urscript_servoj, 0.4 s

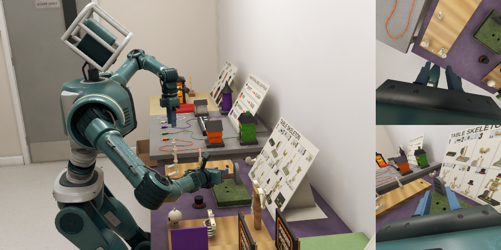R joints 49 48 -89 109 -61 -18 -67, 475 -35 126, 63 76 -17, 78 -62 8, 36. L joints 132 63 -124 136 -74 82 -97, 307 236 254, 0 1 -100, 29 -96 -1, 38. Torso joints 381. Base. Camera 250 -1497 775, 7 95 -30, 99 -9 -5
servoj([0.8631, 0.8372, -1.5580, 1.9052, -1.0564, -0.3089, -1.1686]) # right
rq_move(172) # right
servoj([2.3103, 1.1076, -2.1612, 2.3815, -1.2910, 1.4240, -1.6877]) # left
rq_move(167) # left
set_torso([0.381])
set_base([0.000, 0.000, 0.0000])

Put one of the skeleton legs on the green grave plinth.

servoj([0.7461, 0.9440, -1.2539, 1.8946, -1.2367, 0.2402, -1.0958]) # right
servoj([2.2740, 1.0759, -2.1749, 2.3830, -1.3225, 1.3806, -1.3534]) # left
set_base([0.000, 0.000, 0.0001])
